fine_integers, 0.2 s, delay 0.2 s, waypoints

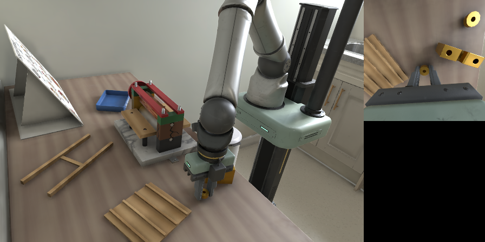R 521 273 20, 1 0 -100, -100 10 -1, 23. Base. Camera 851 637 506, -48 -72 -50, -86 51 8
52122,27252,2046,-21108,23222,-60,2304,0,0,0

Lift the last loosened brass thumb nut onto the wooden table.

52136,27302,1445,-21129,23244,-45,0,0,57,0
